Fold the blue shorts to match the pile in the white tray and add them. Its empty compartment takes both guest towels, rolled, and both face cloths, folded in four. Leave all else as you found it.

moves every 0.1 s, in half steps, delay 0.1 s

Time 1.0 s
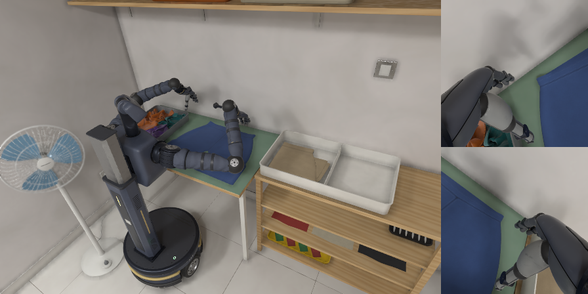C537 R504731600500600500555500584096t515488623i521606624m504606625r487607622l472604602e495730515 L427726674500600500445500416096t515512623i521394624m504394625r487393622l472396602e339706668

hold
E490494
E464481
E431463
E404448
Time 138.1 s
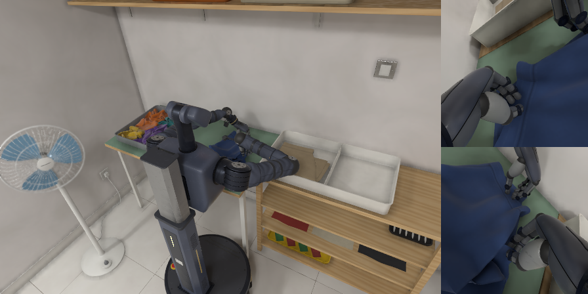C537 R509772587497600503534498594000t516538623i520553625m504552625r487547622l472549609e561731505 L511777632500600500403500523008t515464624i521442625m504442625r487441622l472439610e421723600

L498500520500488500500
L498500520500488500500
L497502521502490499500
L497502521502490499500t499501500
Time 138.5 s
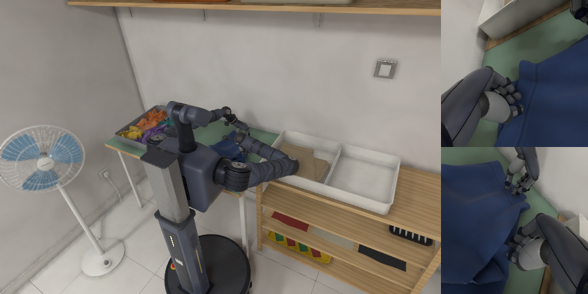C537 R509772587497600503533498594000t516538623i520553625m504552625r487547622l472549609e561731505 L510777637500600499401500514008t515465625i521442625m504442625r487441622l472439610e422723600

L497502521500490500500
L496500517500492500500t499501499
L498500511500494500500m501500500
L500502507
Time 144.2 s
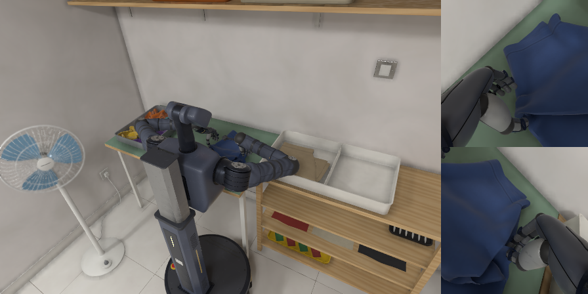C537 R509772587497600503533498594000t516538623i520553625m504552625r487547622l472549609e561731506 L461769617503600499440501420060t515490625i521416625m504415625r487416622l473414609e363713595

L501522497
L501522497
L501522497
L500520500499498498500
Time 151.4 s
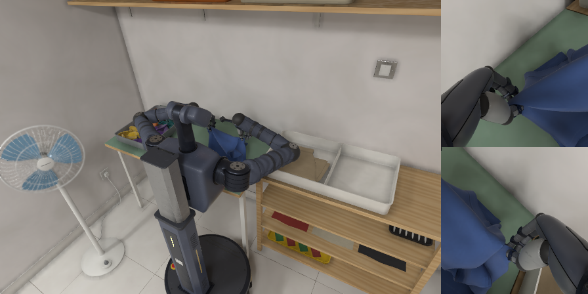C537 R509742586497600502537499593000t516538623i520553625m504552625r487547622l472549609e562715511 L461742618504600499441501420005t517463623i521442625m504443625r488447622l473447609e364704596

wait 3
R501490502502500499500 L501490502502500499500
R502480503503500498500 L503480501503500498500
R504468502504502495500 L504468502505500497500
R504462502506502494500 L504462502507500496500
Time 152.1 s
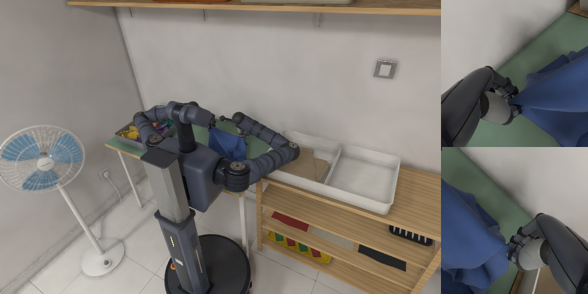C537 R509738587499600504537497593000t516538623i520553625m504552625r487547622l472549609e562713512 L462738618505600501441504420005t517463623i521442625m504443625r488447622l473447609e364703596

R505458504507502496500 L505458504507500496500
R505458504507500496500 L505458504507500496500
R507458503508500495500 L507458503508500495500
R505458504508502495500 L507460503508500495500t500488496
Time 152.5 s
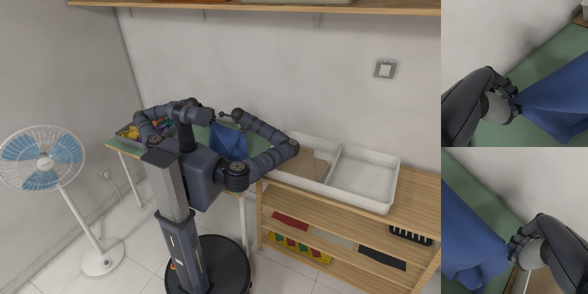C537 R511730588502599510537490592000t516538623i520553625m504552625r487547622l472549609e562709513 L463730619509599507441510420005t517462623i521442625m504443625r488447622l473447609e365701596

R505458504507502496500 L505458504507500496500
R505458504507502496500 L503458505507500496500
R504460502507502496500 L505460504507500496500
R504460502507500496500 L505458504507500496500
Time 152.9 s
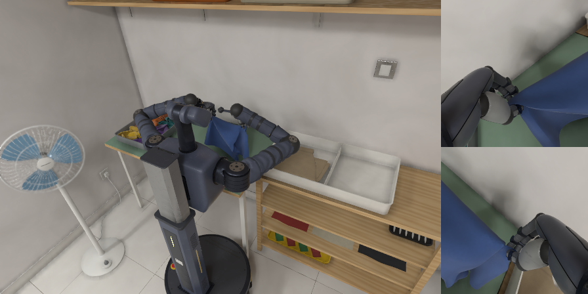C537 R512722589506599514538485591000t516539623i520553625m504552625r487547622l472549609e561705514 L464722620511599511441516421005t517462623i521442625m504443625r488448622l473447609e365699597

R505460504507500496500e500472500 L505458504507500496500e503482501
R505458504507502496500 L505458504507500496500
R505458504507502496500 L505460504508500495500
R505460504507502496500 L505460504508500495500
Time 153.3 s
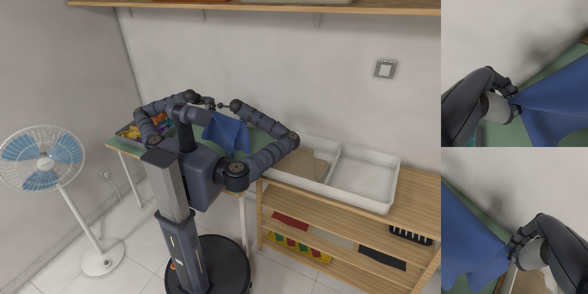C537 R513713590509598519538479590000t516539623i520553625m504552625r487547622l472549609e561700514 L466713622515598516442522422005t517462623i521442625m504443625r488448622l473447609e366696597

R504470502507500496500 L504468502
R503478501505500497500 L503478501503500498500
L502488499t500488496
R500496500
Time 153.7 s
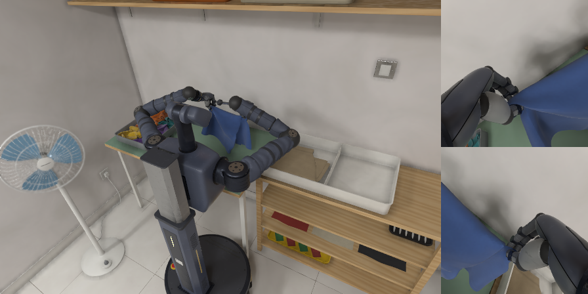C537 R514707591511597523538474589000t516539623i520553625m504552625r487547622l472549609e561696514 L466707622517597520442526423005t517462623i521442625m504443625r488448622l473447609e368694597

L500498500
hold
hold
hold
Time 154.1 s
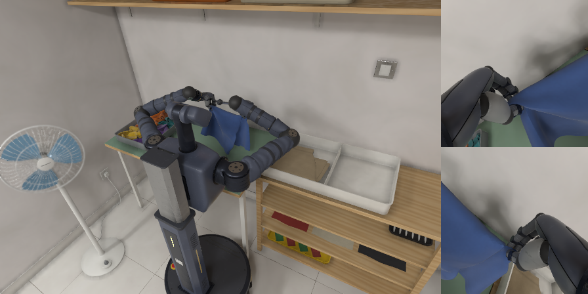C537 R514707591511597523538474589000t516539623i520553625m504552625r487547622l472549609e561696514 L467707622517597520442526423005t517462623i521442625m504443625r488448622l473447609e368694597

hold
R501498497
hold
hold
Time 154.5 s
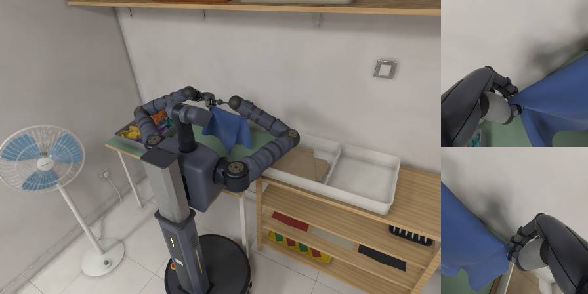C537 R514707591511597523538474589000t516539623i520553625m504552625r487547622l472549609e561696514 L467707622517597520442526423005t517462623i521442625m504443625r488448622l473447609e368694597

hold
hold
hold
hold
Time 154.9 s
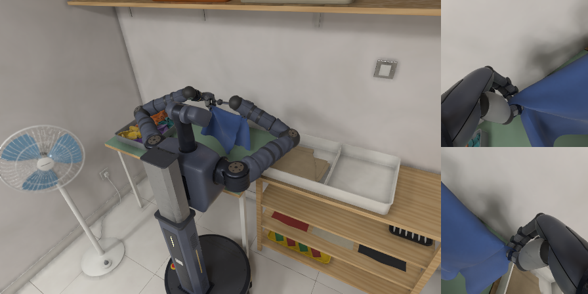C537 R514707591511597523538474589000t516539623i520553625m504552625r487547622l472549609e561696514 L467707622517597520442526423005t517462623i521442625m504443625r488448622l473447609e368694597

hold
hold
hold
hold
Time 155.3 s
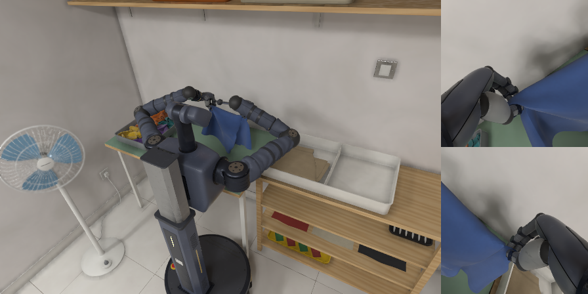C537 R514707591511597523538474589000t516539623i520553625m504552625r487547622l472549609e561696514 L467707622517597520442526423005t517462623i521442625m504443625r488448622l473447609e368694597

hold
hold
hold
hold
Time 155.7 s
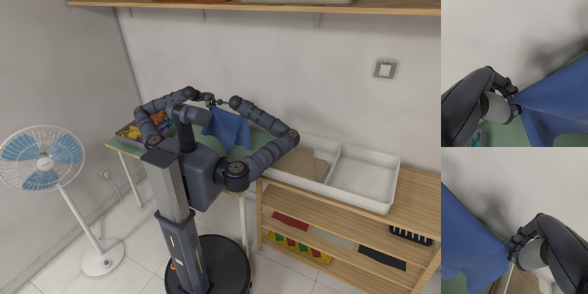C537 R514707591511597523538474589000t516539623i520553625m504552625r487547622l472549609e561696514 L467707622517597520442526423005t517462623i521442625m504443625r488448622l473447609e368694597

hold
hold
hold
hold
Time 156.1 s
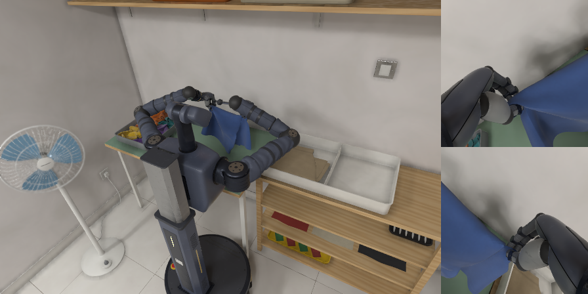C537 R514707591511597523538474589000t516539623i520553625m504552625r487547622l472549609e561696514 L467707622517597520442526423005t517462623i521442625m504443625r488448622l473447609e368694597

hold
hold
hold
hold
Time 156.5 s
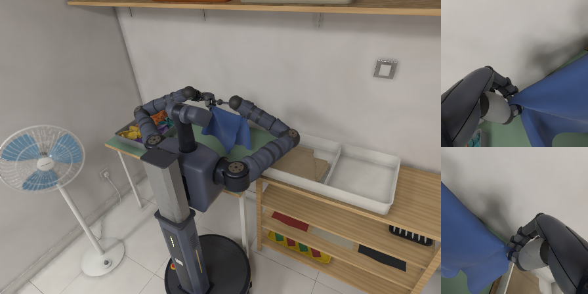C537 R514707591511597523538474589000t516539623i520553625m504552625r487547622l472549609e561696514 L467707622517597520442526423005t517462623i521442625m504443625r488448622l473447609e368694597

hold
hold
hold
hold
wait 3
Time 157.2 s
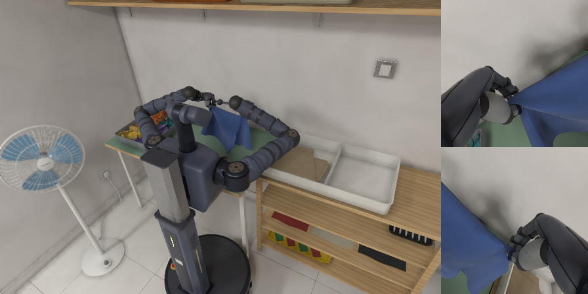C537 R514707591511597523538474589000t516539623i520553625m504552625r487547622l472549609e561696514 L467707622517597520442526423005t517462623i521442625m504443625r488448622l473447609e368694597

hold
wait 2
R493492493498500501500 L492492491498500501500
R485486484495500503500 L485486484495500503500
R477480474493500504500 L477480474493500504500
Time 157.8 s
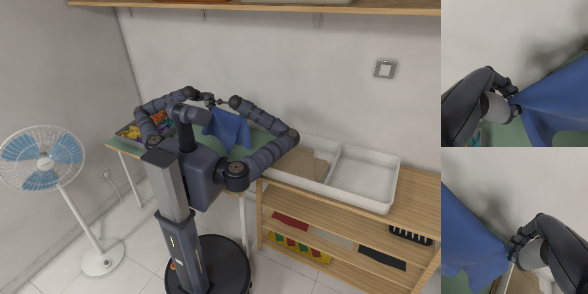C537 R512706589510597521539476589000t516539623i520553625m504552625r487547622l472549609e560696515 L465706621516597518442524422005t517462623i521442625m504443625r488448622l473447609e367694597

R473480468492500505500e494466502 L473478468492502505500
R471482466492500505500e497454495 L470480464492502505500
R472486463492500505500e499456491 L470486464490500506500i499510497
R473492460490500506500e498456489 L472492463490500506500
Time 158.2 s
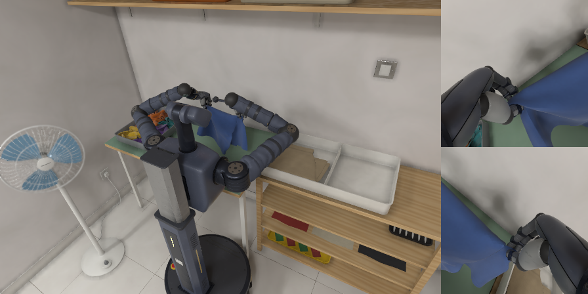C537 R507703583507598516539482590000t516539623i520553625m504552625r487547622l472549609e559690515 L459702614513598513441518421005t517462623i521442625m504443625r488448622l473447609e365692596

R474498459488500507500e499458487 L473498460488500507500r500501500
R472502456486500509500e499456484 L472504456486500509500t500487496m500505499
R472508456485500510500e501460483 L472508456486500511500
R480512468486500509500e501478490 L480512468488500510500r500501499l500501500
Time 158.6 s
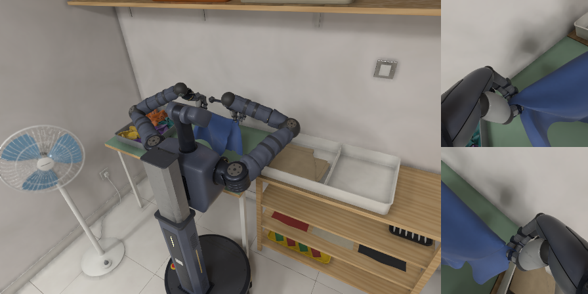C537 R501703574501600508540493591000t516539623i520553625m504552625r487547622l472549609e559681512 L453703605507600504440508420004t517463624i521443626m504444625r487448622l473447609e362691594

R489518483490500506500e501498497 L489516483490500506500t500486495i500510497m501505498r500502499
R499528498493500504500e504512500 L499528498
R505540508 L505540508i500511496r500502500l500501500
R509548514 L509548514498500501500t500485495m500505498
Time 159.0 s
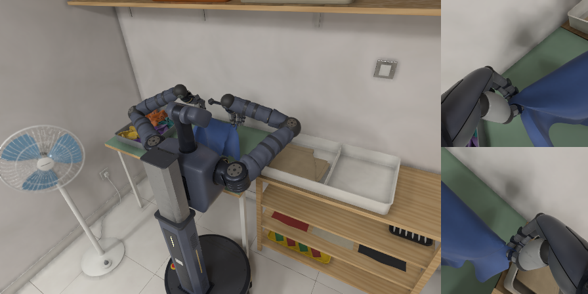C537 R499708571497600501540500591000t516539623i520553625m504552625r487547622l472549609e559679511 L451708602503600498440501420004t517463624i521443626m504444625r487449622l473448609e361692593

R511550517 L511550517
R513548518 L512548519e497512499
R515544519 L513544520
R516538521 L515538519
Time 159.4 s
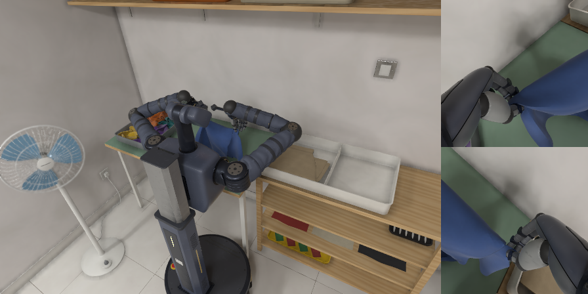C537 R501719575497600501540500592000t516539623i520553625m504552625r487547622l472549609e561685511 L454719606503600498440500420004t517463624i521443626m504445625r487449622l473448609e360695594

R517536523 L516536521l500501500
R518536524 L516534525
R517534527 L518534529
R518534529 L520534528
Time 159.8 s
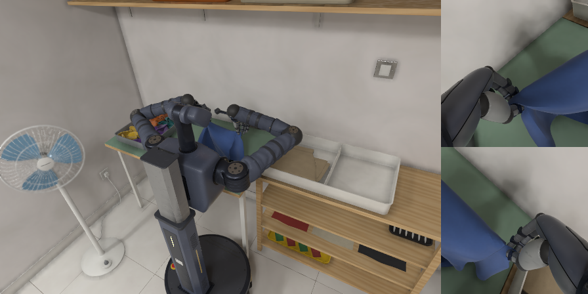C537 R505728581497600501540500592000t516539623i520553625m504552625r487547622l472549609e562692511 L458728612503600498440500420004t517463624i521443626m504444625r487449622l473449609e363699595

R521534529 L520534528
R521532529e503530501 L519532530
R521532529 L519532530
R519534530 L521532529e517506508
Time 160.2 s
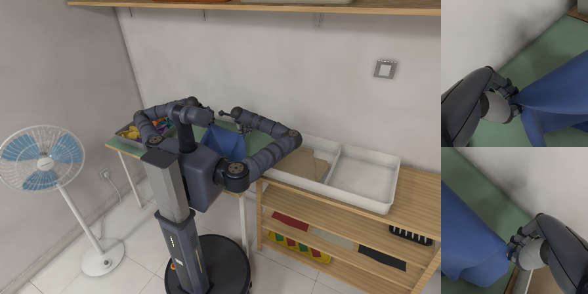C537 R510735587497600501540501592000t516539623i520553625m504552625r487547622l472549609e563698512 L462735619503600497440499420004t517463624i521443626m504445625r487449622l473449609e366702597

R518532529 L519532530
R517532527 L518534529
R520534528 L519534526
R520534528 L520532528
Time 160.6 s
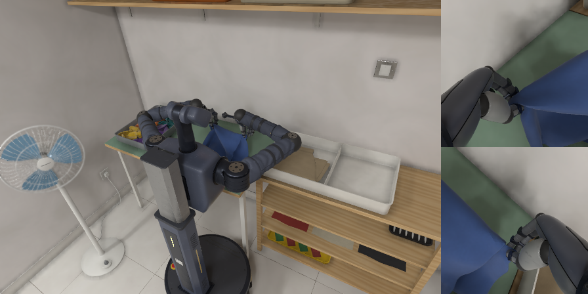C537 R514743593497600501540501592000t516539623i520553625m504552625r487547622l472549609e562702513 L466743625503600497440500420004t517463624i521443626m504445625r487449622l473449609e370704599

R520532528 L518532529
R520532528 L518532529
R520532528 L520532528
R521532529 L521532529
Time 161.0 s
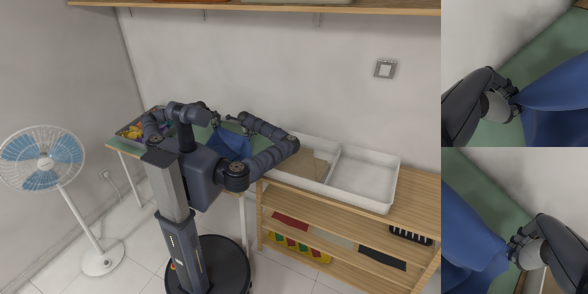C537 R518750600497600501540501592000t516539623i520553625m504552625r487547622l472549609e561706514 L471750631503600497440500420004t517463624i521443626m504445625r487449622l473449609e374707600

R519532530 L519532530
R518532529 L518530529
R518530529 L518530529
R521532529 L519532530
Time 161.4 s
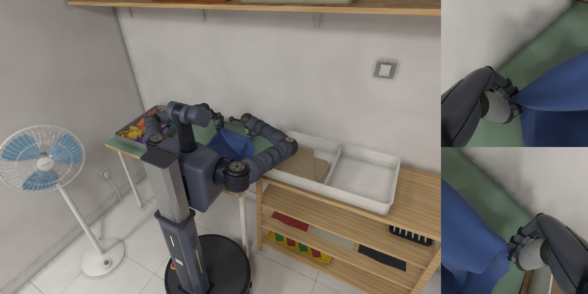C537 R522757606497600501540501592000t516539623i520553625m504552625r487547622l472549609e559710515 L475757638503600497440499420004t517463624i521443626m504445625r487449622l473449609e380710602

R521530529 L521530529
R521532529e489510509 L521530529e525508506
R521530529e489508512 L519530530e527506505
R519528530 L519530530
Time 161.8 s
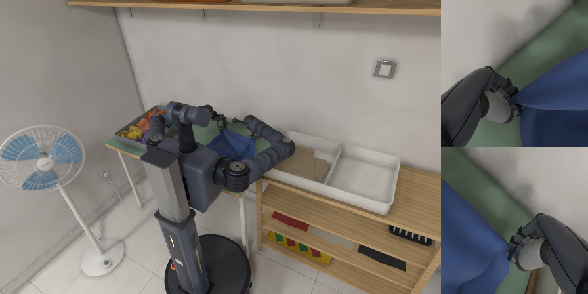C537 R527763612497600501540501592000t516539623i520553625m504552625r487547622l472549609e557712517 L479763644503600497440499420004t517463624i521443626m504445625r487449622l473449609e384712603

R519530530 L519530530
R522530531 L522530531
R521530529 L521528529
R517522523 L515522524
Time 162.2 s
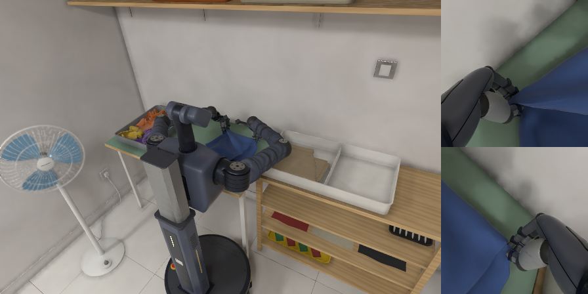C537 R531770619497600500540501592000t516538623i520553625m504552625r487547622l472549609e554715520 L483770650502600497440499420004t517463624i521443626m504445625r487449622l473449609e391715603

R510514515 L511514517
R505506508 L505506508
hold
hold
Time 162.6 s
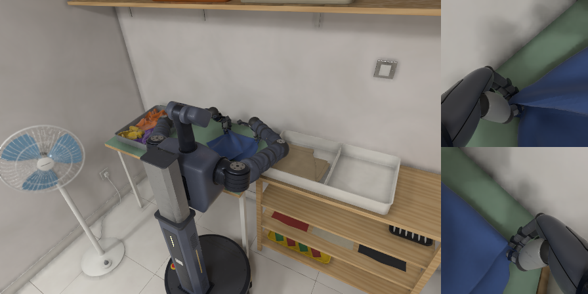C537 R533772622497600501540500592000t516538623i520553625m504552625r487547622l472549609e551717522 L485772653503600498440500420004t517463624i521443626m504444625r487449622l473449609e395717604

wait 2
R500506500
R500514500
R498518501503500501500
R499516503
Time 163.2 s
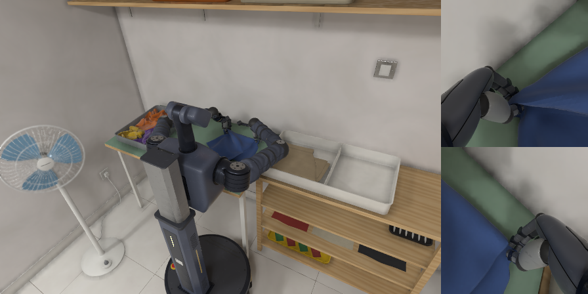C537 R533775622497600502540500592000t516538623i520553625m504552625r487547622l472549609e551719522 L485772653503600498440500420004t517463624i521443626m504444625r487449622l473449609e395717604

R500510500
hold
hold
hold
R502500499497500499500t500509497i500495498m500498499r500502500l500502500
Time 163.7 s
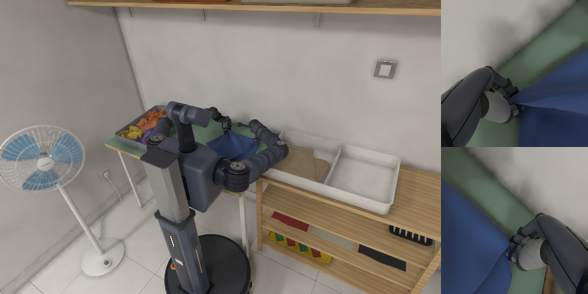C537 R533776622497600502540499592000t516539623i520553625m504552625r487547622l472549609e551719522 L485772653503600498440500420004t517463624i521443626m504444625r487449622l473449609e395717604

Rt500499499i501504499m500506500r499511501l499507501
Rt499489501i501514500m500515500r500515500l499518501
Rt499485501i500516500m500515500r500516500l500520500
Rt499486501m500513500r501510499l501512499
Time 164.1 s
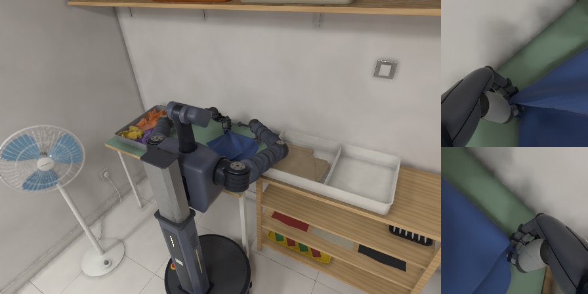C537 R533776622497600501540500592019t515530624i521565625m504564625r487561622l471565610e551719522 L485772653503600498440500420004t517463624i521443626m504444625r487449622l473449609e395717604

R500498500t500493500m500506500r500509500l501507499
Rt500498500r500506500l501504499
Rl500503500
Lm500505498
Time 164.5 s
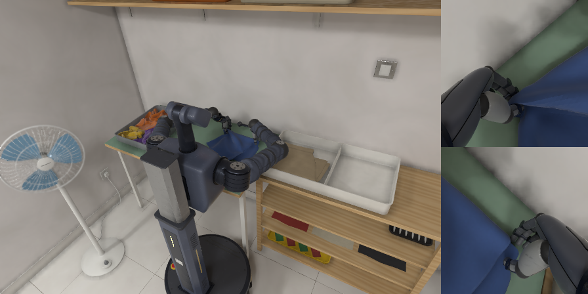C537 R533776622497600501540500592032t515524624i521570625m504570625r487570622l473572609e551719522 L485772653503600498440500420004t517463624i521443626m504445625r487449622l473449609e395717604

R500498500t500496500i500504500m500504500r500504500l500504500
R500486500t500487500i500512500m500513500r500512500l500512500
R499474498t500485500i500515500m500515500r500513500l500515500
R498462497r500511500e507476500
R497458495e510474496
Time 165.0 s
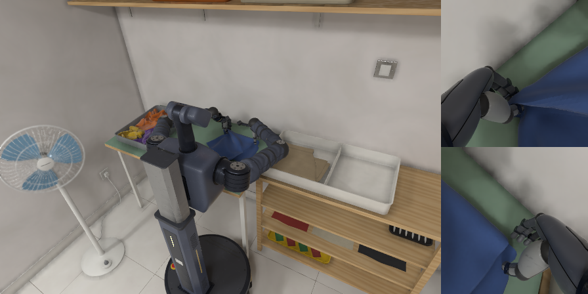C537 R533772622497600501540500592057t515511624i521583625m504583625r487582622l472586609e552716522 L485772653503600498440500420004t517463624i521443626m504445626r487449622l473449609e395717604

R493468493e508482495
R489482490500504500500
R484490486499506498500
R477492482499508498500
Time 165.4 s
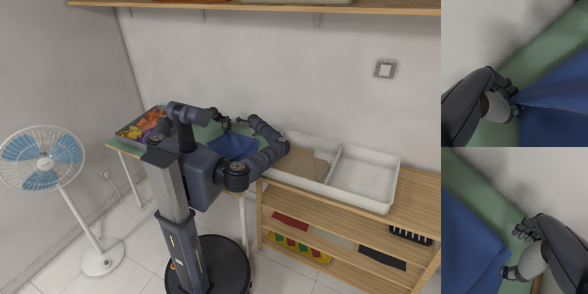C537 R531766620497600501542500591063t515508624i521586625m504586625r487586622l472588609e553714522 L485772653503600498440500420004t517463624i521443626m504445626r487449622l473449609e395717604

R469492477499508498500
R464494473501508497500
R456496468501508497500
R453498466499508498500
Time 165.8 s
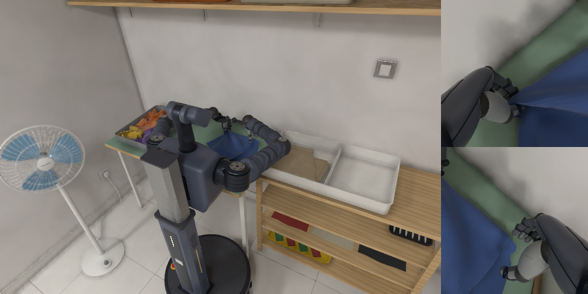C537 R525765616499600502547499589063t515508624i521586625m504586625r487586622l472588609e553713521 L485772653503600498440500420004t517463624i521443626m504445626r487449622l473449609e395717604

R460498471e498494504
R473500479499504498500
R486500490
hold
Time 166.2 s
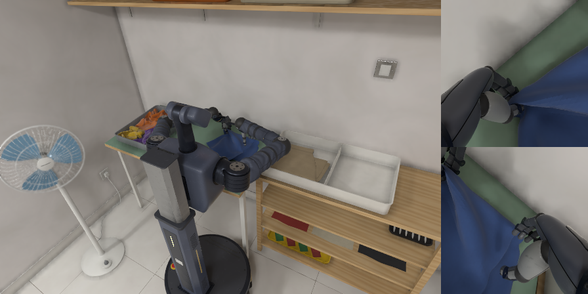C537 R517764609501600502551498586063t515508624i521586625m504586625r487586622l472588609e553713522 L485772653503600498440500420004t517463624i521443626m504445626r487449622l473449609e395717604

hold
hold
hold
R503504508500498500500
R503508517500496500500
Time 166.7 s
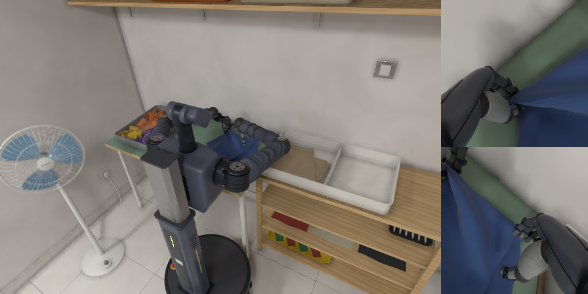C537 R516764609501600501551499586063t515508624i521586625m504586625r487586622l472588609e552713522 L485772653503600498440500420004t517463624i521443626m504445626r487449622l473449609e395717604

R505514523498492501500
R504520526498490501500
R504524521500492500500
R503526512500492500500
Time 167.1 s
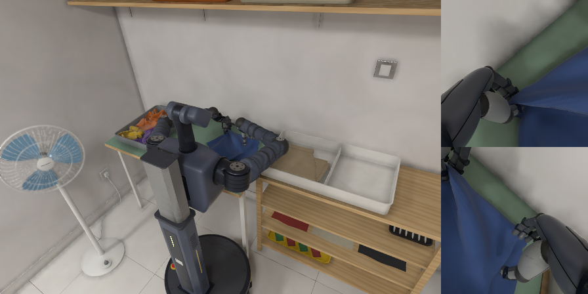C537 R517767614500600500546500589063t515508624i521586625m504586625r487586622l472588609e550714524 L485772653503600498440500420004t517463624i521443626m504445626r487449622l473449609e395717604

R502528506
R501528502
R499524498
R499518498
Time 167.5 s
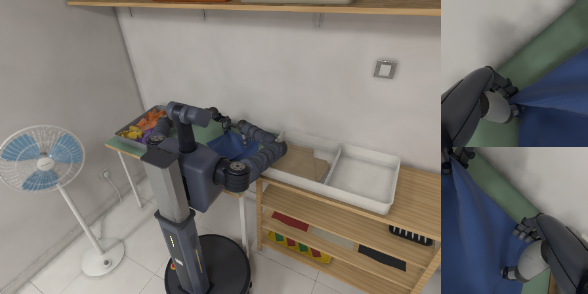C537 R518773616500600500543500590063t515508624i521586625m504586625r487586622l472588609e549718524 L485772653503600498440500420004t517463624i521443626m504445626r487449622l473449609e395717604

hold
R500504500
hold
hold
hold
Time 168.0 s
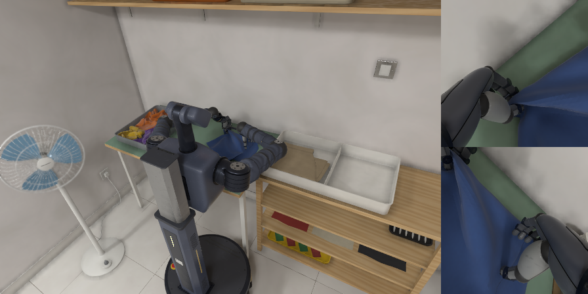C537 R518775615500600500543500590063t515508624i521585625m504586625r487586622l472588609e549719524 L485772653503600498440500420004t517463624i521443626m504445626r487449622l473449609e395717604

Ri501499500
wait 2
R502502499
R502504499
R500504500t501499501
hold
Ri499500501
Ri499500500
R500504500t500499500i499499500r500498500l500497500
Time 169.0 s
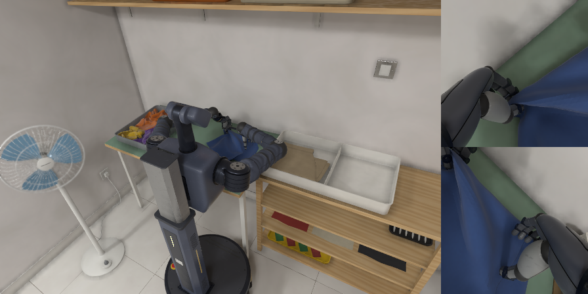C537 R518776615500600500543500590063t515508625i521585626m504586625r487586622l472588609e549719524 L485772653503600498440500420004t517463624i521443626m504445626r487449622l473449609e395717604

Rt500505500i500496500m500498500r500494500l500494500
Rt500512499i500493500m500496500
Rt500516498i500491499m500495499l500497500
Rt500512498i500492499m500495499r500496500l500496500
Ri500494499m500494500r500493500l500493500
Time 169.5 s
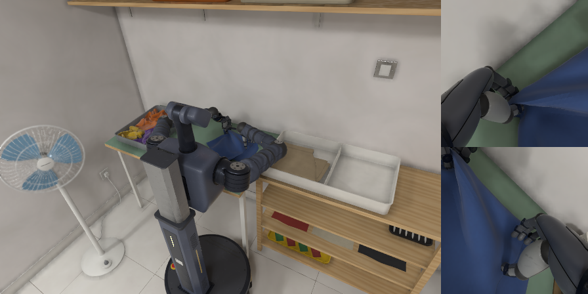C537 R518776615500600500543500590045t515520624i521577625m504581625r487580622l472582609e549719524 L485772653503600498440500420004t517463624i521443626m504445626r487449622l473449609e395717604

Rt500501500i500496500m500494500r500492500l500492500
Rt500498501m500496501r500493499l500494500
R501500502t501510499i500493500m500494500r500495499l500496500
R502502503t502525493i500485497m500490498l500497500
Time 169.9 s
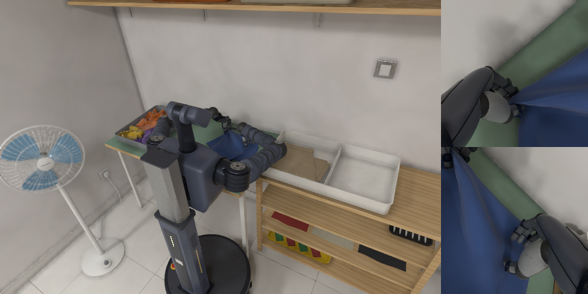C537 R518776615500600500543500590038t515522624i521573625m504576625r487571622l472573609e549719524 L485772653503600498440500420004t517463624i521443626m504445626r487449622l473449609e395717604

R503502505t504536486i500479494m500487496r500497500l500496500
R502502506t503529487i500482494m500487497r500494500l500494500
R502500506t502516493i499488497m500490499r500493500l501493500
R502500506i499488497m500493500r500493500l501494500
